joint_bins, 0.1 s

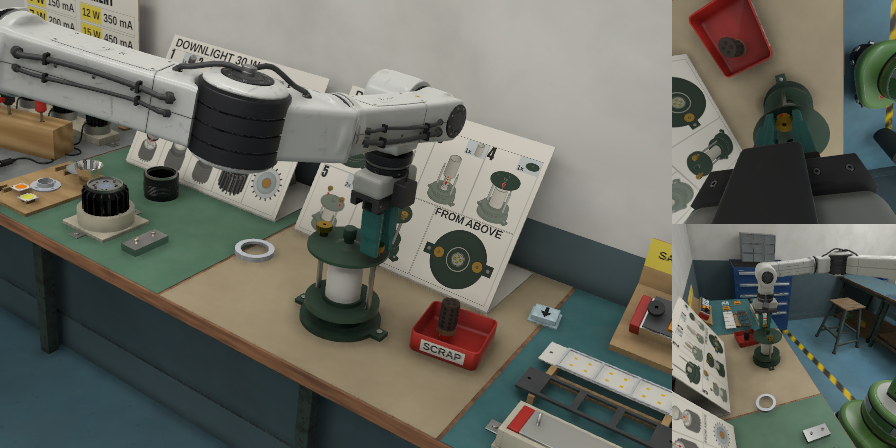R joints 85 83 -95 70 -95 83 -91, 724 -417 1006, 0 0 -100, -97 22 0, 24. Torso joints 523. Camera -275 -771 1552, 83 35 -44, 43 -90 10

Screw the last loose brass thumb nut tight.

128 128 128 128 128 128 169 1 128
